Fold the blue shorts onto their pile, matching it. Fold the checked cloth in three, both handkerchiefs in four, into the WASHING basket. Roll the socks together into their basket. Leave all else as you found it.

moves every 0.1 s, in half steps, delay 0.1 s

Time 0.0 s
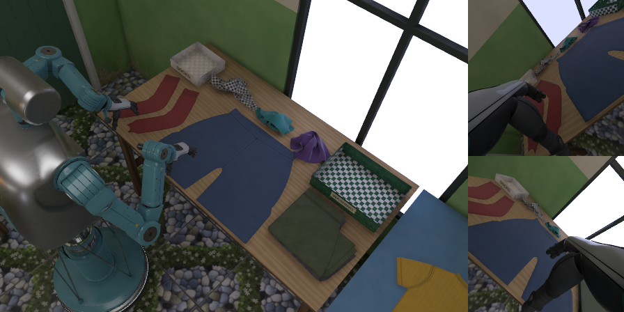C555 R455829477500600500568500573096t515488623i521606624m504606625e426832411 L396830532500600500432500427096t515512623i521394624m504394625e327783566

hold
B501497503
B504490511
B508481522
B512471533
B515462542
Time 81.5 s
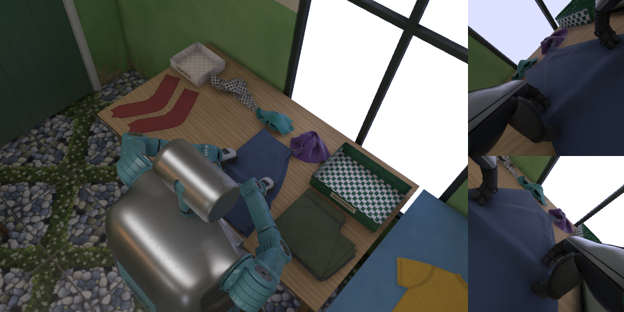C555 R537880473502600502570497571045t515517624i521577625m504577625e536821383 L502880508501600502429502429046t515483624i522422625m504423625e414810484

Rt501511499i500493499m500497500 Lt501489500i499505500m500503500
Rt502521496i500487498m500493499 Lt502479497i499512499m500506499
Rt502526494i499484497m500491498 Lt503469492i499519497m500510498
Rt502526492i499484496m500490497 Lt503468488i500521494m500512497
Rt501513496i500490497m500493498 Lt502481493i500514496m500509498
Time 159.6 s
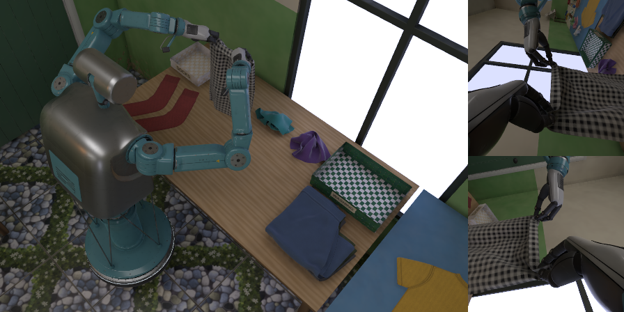C555 R519766547549571551467461586000t515544622i522555625m504553624e507803470 L484766580549571551413533537000t516458623i522445625m504444625e383765601

hold
hold
hold
hold
hold
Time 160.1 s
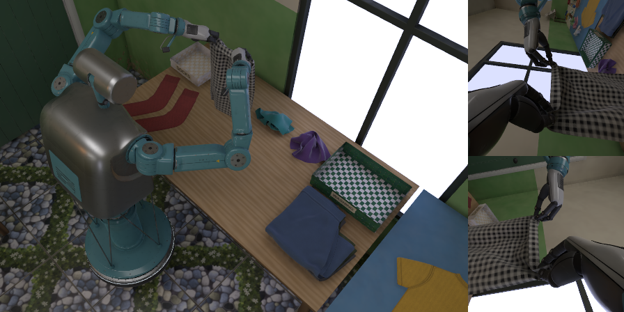C555 R519766547549571551467461586000t515544622i522555625m504553624e507803470 L484766580549571551413533537000t516458623i522445625m504444625e383765601

hold
hold
hold
hold
hold
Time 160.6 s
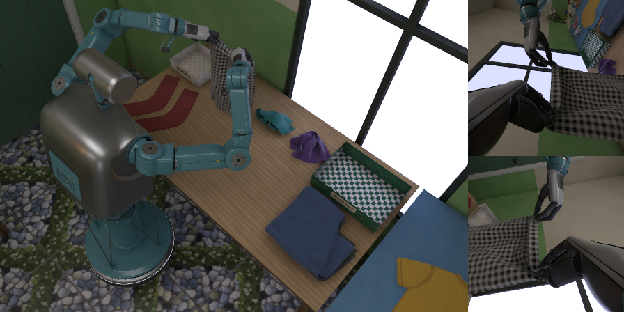C555 R519766547549571551467461586000t515544622i522555625m504553624e507803470 L484766580549571551413533537000t516458623i522445625m504444625e383765601

hold
hold
hold
hold
R496496506 L496496506
R491490515502500499500 L491490513502500499500
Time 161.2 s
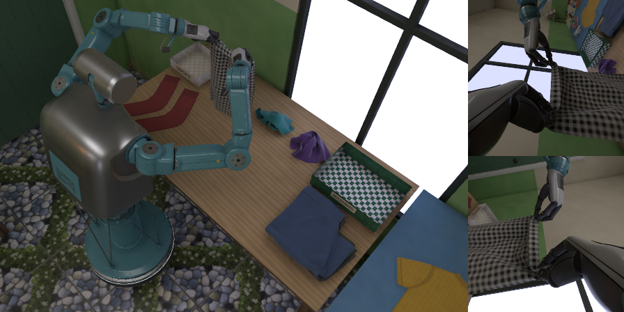C555 R519766547549571551467461586000t515544622i522555625m504553624e507803470 L484766580549571551413533537000t516458623i522445625m504444625e383765601

R484486523504500498500 L484484523503498497500
R481484526505500496500 L479482527504498494500
R479480532504500494500 L479480532504498494500
R477478535505500496500 L478480534504498494500
R477478535506500495500 L477480535504500494500
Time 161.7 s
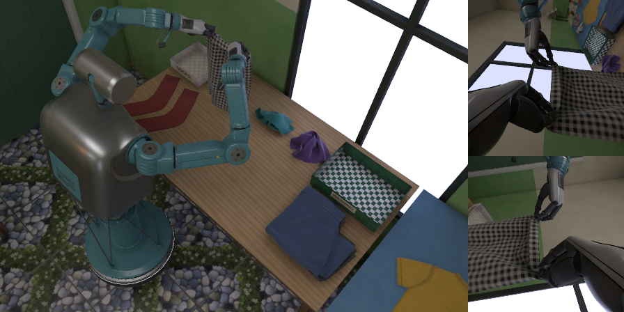C555 R515762554551568553465459585000t515544622i522555625m504553624e506800477 L480762586551567554414536536000t516458623i522444625m504444625e377765605

R477478535506500495500 L477478535505500496500
R477478532506500495500 L478478534505498496500
R480480529505500496500 L481480531504498494500
R484486523505500496500 L484486523
R488490517 L488490517503500497500
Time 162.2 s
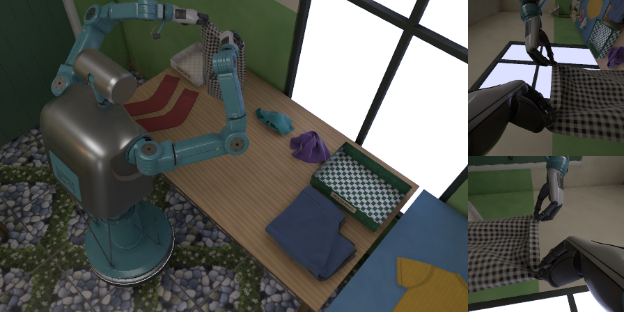C555 R509757562553563556464457583000t515544622i522555625m504553624e505797482 L475757595553563556416539537000t516458623i522444625m504444625e372766608

R495494509 L495494509
hold
hold
hold
hold
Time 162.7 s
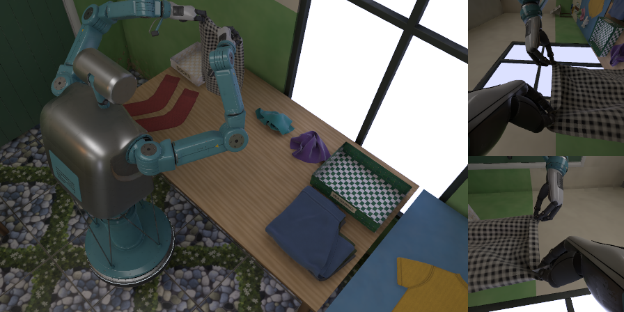C555 R508755564554562557463456582000t515544622i522555625m504553624e504796484 L473755597554561557416539538000t516458623i522444625m504444625e370767609

hold
B500497500
B500491500
B500484500
B500478499
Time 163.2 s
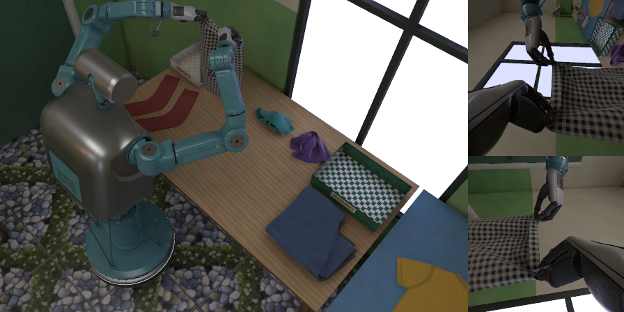C555 R509755564554562557463456582000t515544622i522555625m504553624e506796483 L474755596554561557416540537000t516458623i522444625m504444625e371767608

B500472499
B500466499
B501460499
B501455499
B500451499
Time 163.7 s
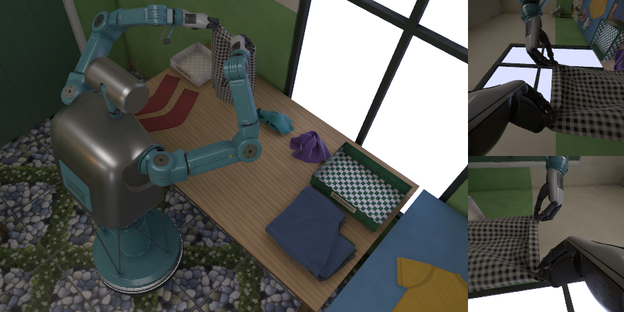C555 R521755552554562557464456582000t515544622i522555625m504553624e518796471 L487755584555561557416540538000t516458623i522444625m504444625e384767596

B500447499
B500442498
B501439498
B501436498
B500433498
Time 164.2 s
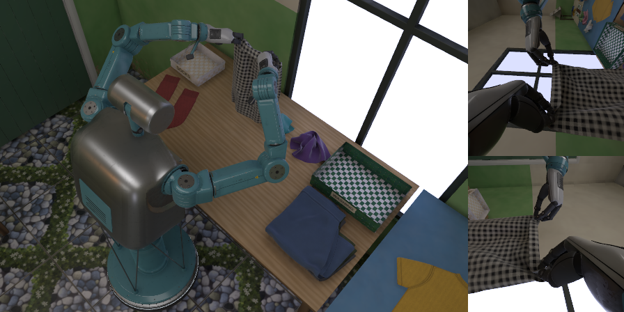C555 R547755527555562557464456582000t515544622i522555625m504553624e546796444 L513755560555561557417539538000t516458623i522444625m504444625e412767570

B500431498
B501430499
B501430499
B500430498
B500430498
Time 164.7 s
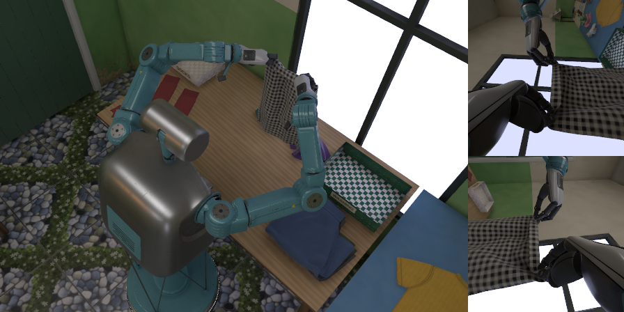C555 R576755499555562556465456583000t515544622i522555625m504553624e574796416 L542755533555561556417539539000t516458623i522444625m504444625e442767543

B500430498
L500500500 B501432498
B501434498
B500437498
B500440499
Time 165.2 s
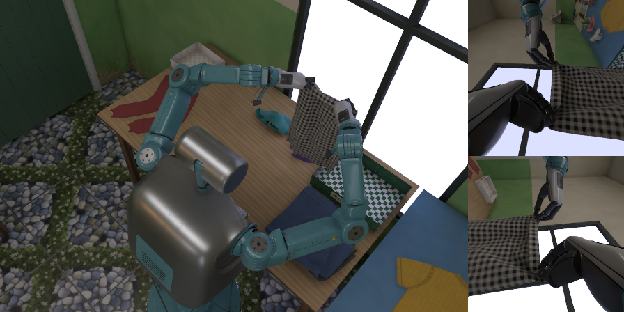C555 R604755472555562556465456583000t515544622i522555625m504553624e601796389 L570755505556561556417539540000t516458623i522444625m504444625e470767517

B500444499
B501448499
B501453498
B500458499
B500463499
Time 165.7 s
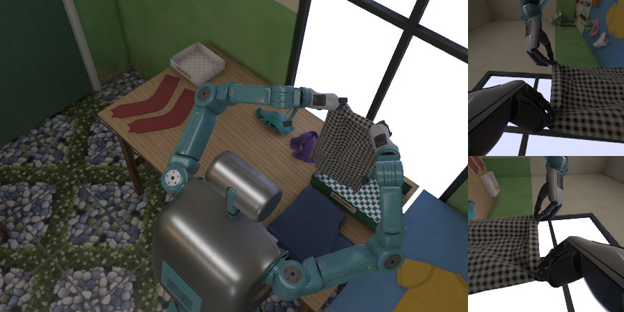C555 R624755452556562556466456583000t515544622i522555625m504553624e618796372 L590755485556561556417539540000t516458623i522444625m504444625e487767500

B500468499
B500474499
B500480500
B500487500
B500494500
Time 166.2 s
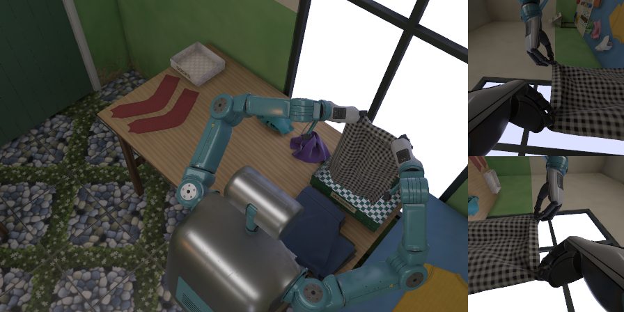C555 R636755439556562556466456583000t515544622i522555625m504553624e631796359 L603755473556561556417539540000t516458623i522444625m504444625e500767488

hold
hold
hold
hold
hold
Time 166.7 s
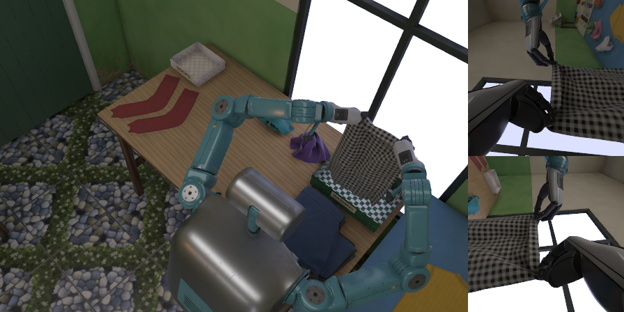C555 R637755439556562555466456583000t515544622i522555625m504553624e631796359 L603755472556561555417539540000t516458623i522444625m504444625e500767487

hold
hold
hold
hold
hold
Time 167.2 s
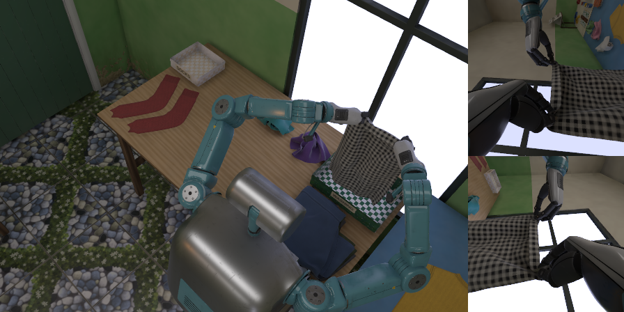C555 R637755439556562555466456583000t515544622i522555625m504553624e631796359 L603755472556561555417539540000t516458623i522444625m504444625e500767487

hold
hold
hold
hold
hold
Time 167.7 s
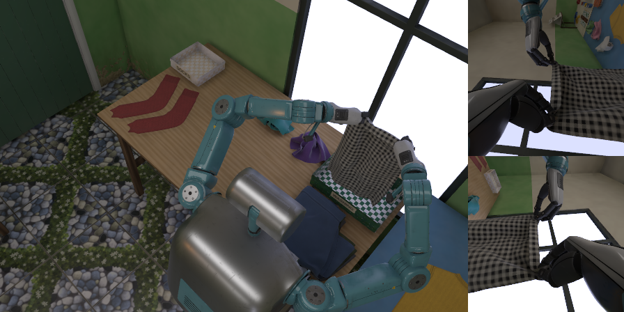C555 R637755439556562555466456583000t515544622i522555625m504553624e631796359 L603755472556561555417539540000t516458623i522444625m504444625e500767487

hold
hold
hold
hold
hold
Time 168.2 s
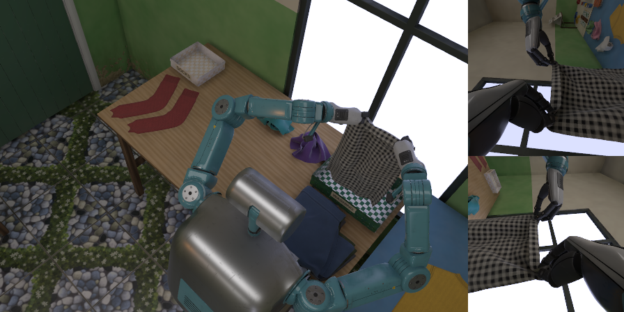C555 R637755439556562555466456583000t515544622i522555625m504553624e631796359 L603755472556561555417539540000t516458623i522444625m504444625e500767487

hold
R501500502 L501500502
R509500509 L509500509
R520500519502500499500 L520500519501498497500
R529502530503498497500 L529502530
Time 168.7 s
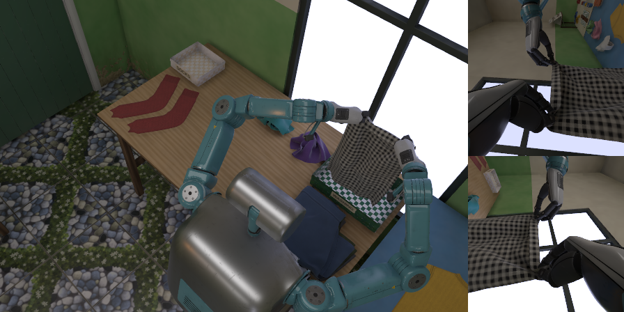C555 R639755441556561556466456583000t515544622i522555625m504553624e630796360 L605755474556561556417540540000t516458623i522444625m504444625e501767487

R537502538503498497500 L536502536503498497500
R542502542503500497500 L539502542503498497500
R542500544505500496500 L542502544502498495500
R542502542505500496500 L542502544504498494500
R539502542505498496500 L540504543504498494500
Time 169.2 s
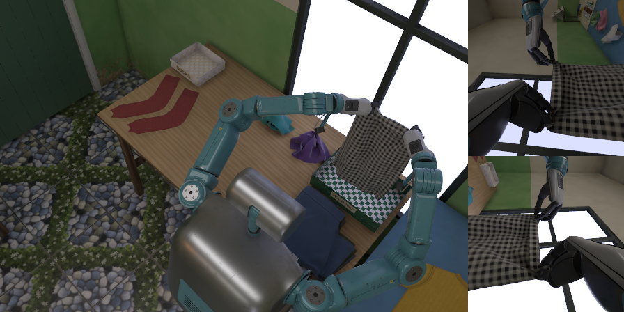C555 R649756452557558558464455581000t515544622i522555625m504553624e629796365 L616756486557558558418542539000t516458623i522444625m504444625e507770485

R538502540505498496500 L538502540504498494500
R535502539505498496500 L536504536502496495500
R536502534505500496500 L534504535503496497500
R533504533505500496500 L533504533505498496500e522500485
R531506534505500496500 L530504532504498494500
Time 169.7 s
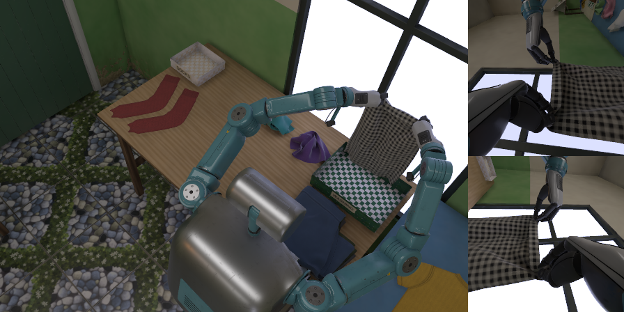C555 R659756462558554561461453579000t515544622i522555625m504553624e626794371 L625757496558554561419544538000t516458623i522444625m504444625e514772482

R530508532505500496500 L530506532
R530512532505500496500 L530514532503500497500
R530518532505500497500 L530518532505500496500
R529524530505500497500 L529524530505500496500
R528528527503500497500 L526526528505500496500
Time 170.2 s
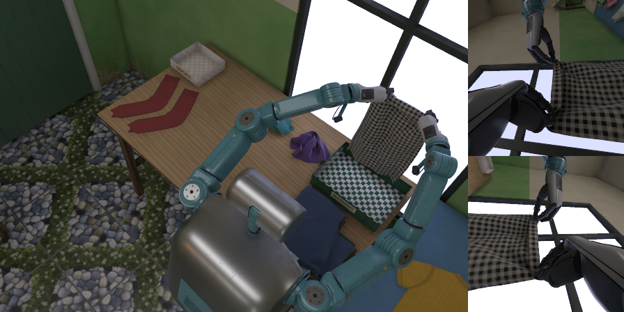C555 R667760471559550563459451577000t515544622i522555625m504553624e623793377 L633760504559550563420546539000t516458623i522444625m504444625e521775478

R523528520503500497500 L522528523
R515528517503500497500 L516530517503500497500
R509530511 L511530510
R504530505 L505530506
R503530501498502501500 L502528504498500501500
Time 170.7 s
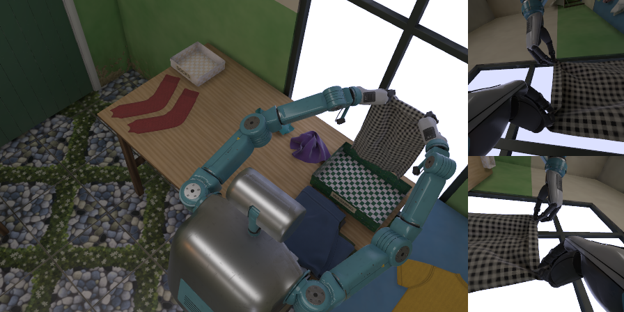C555 R671768475560548564458451576000t515544622i522555625m504553624e623797378 L637768508561548564421547540000t516458623i522444626m504444625e523780478

R503532501497502503500 L500532500497500503500
R501532502497500503500 L500534500497500503500
R500534500497498503500 L503534501497500503500
R500534500497500503500 L501534502497500503500
R501534502497500503500 L500532500497500503500
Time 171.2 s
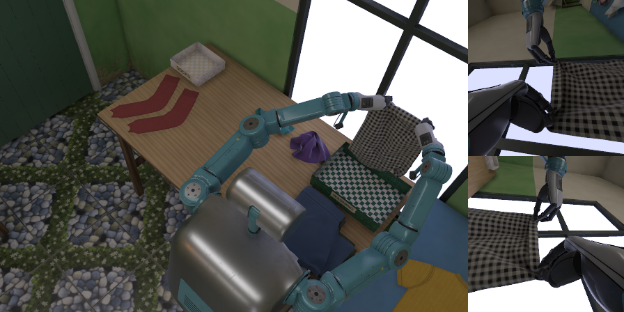C555 R671776475559551563459452578000t515544622i522555625m504553624e623801377 L638776509559551563420545539000t516458623i522444626m504444625e523784480

R500530500497500503500 L500530500495500503500
R499526498495500504500 L497528499495500503500e494504507
R494524492494500505500 L492524493495500504500
R485522487494500505500 L486522484494500507500
R480522481494500505500 L480522481494500507500
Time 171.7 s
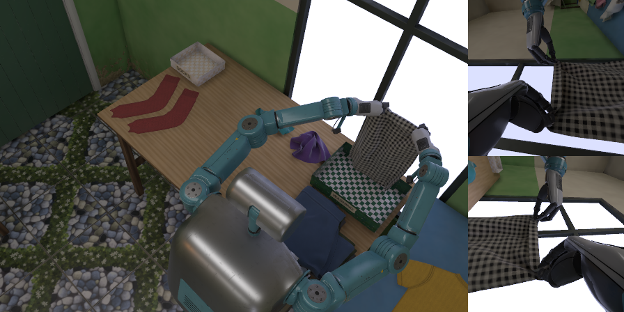C555 R670784474557556560461453580000t515544622i522555625m504553624e624806376 L636784507557555560418544537000t516458623i522444625m504444625e521786482

R478520475494500505500 L478520475494500505500
R475522474494500507500 L475520474494500505500
R475522474494500507500 L475520474493500508500
R478524477493500508500 L478522477493500508500
R479524479493498508500 L479524479493500508500
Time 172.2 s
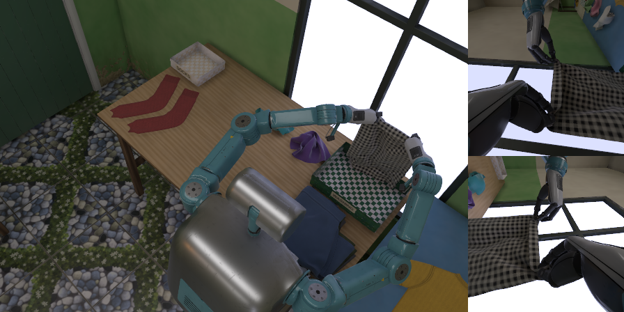C555 R663790467554563556465456583000t515544622i522555625m504553624e626813369 L630790500554563557416541534000t516458623i522444625m504444625e515789487

R479524479492498506500 L479526479493500508500
R478526477492500506500 L478526477493500508500
R479526479493500508500 L478528477492500506500
R481528478491500509500 L479528479492500506500
R479526479493500508500 L479528479493500508500
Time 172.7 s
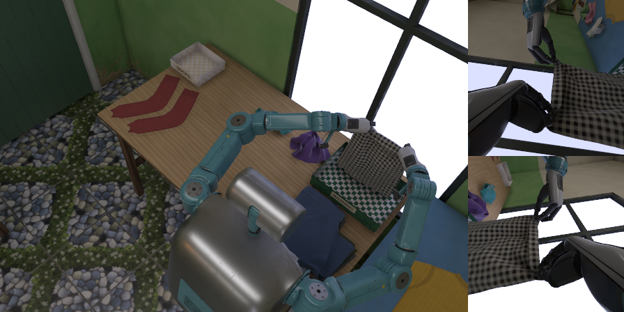C555 R658797461550569553466459585000t515544622i522555625m504553624e627817365 L624797495550569553413539532000t516458623i522444625m504444625e511791489

R479528479493500508500 L481526478493500508500
R481528478493500508500 L481526478493500508500
R479528479493500508500 L479526479493500508500
R479526479492500506500 L479528479493500508500
R479528479492500506500 L479528479493500508500e490504507
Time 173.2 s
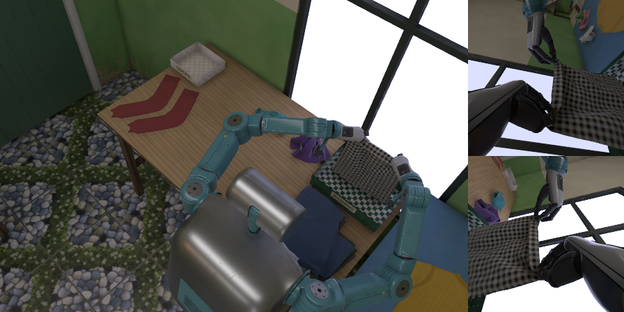C555 R652805455545576547469464588000t515544622i522555625m504553624e627822359 L618805488545576547411534529000t516458623i522445625m504444625e508794492

R479528479494500507500e503512477 L479528479492500506500e488504508
R481528478494500507500 L479528479494500505500e485506507
R482524480494498505500 L482526480494502505500
R483524482494498505500 L483524482494500507500
R485520487495500504500 L487520486
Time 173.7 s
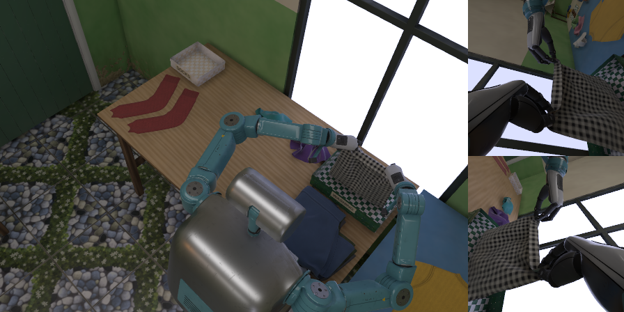C555 R647812449541581543471467590000t515544622i522555625m504553624e627825353 L613812483541581543409531527000t516459623i522445625m504444625e505796493

R491514491497500503500 L491514489497500503500
R495508494
R499502498498500501500 L499502498
R500500500
hold
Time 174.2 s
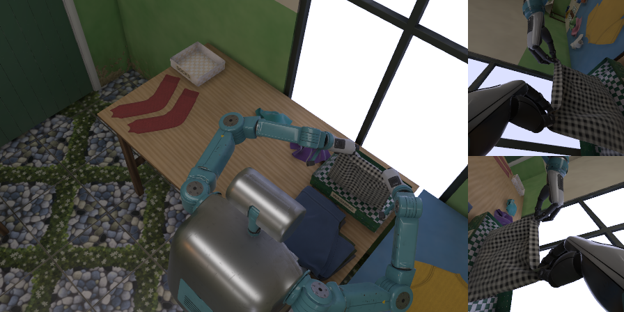C555 R645814448539582541471468590000t515544622i522555625m504553624e627826352 L611814481539582542409530527000t516459623i522445625m504444625e505796494

hold
hold
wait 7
R504502505 L501502502
R508504507502500499500 L504504505
R510508513 L508508507
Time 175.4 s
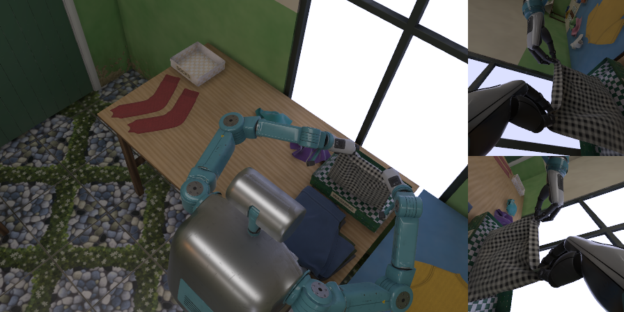C555 R646815448539582541471468590000t515544622i522555625m504553624e627826352 L612814481539582542409530527000t516459623i522445625m504444625e505797493

R514510516 L509510509502500499500
R517512518 L510512513
R518514520501500497500 L513514514501500497500
R521516521503500497500 L516516515501500497500
R521518521 L515518517503500497500
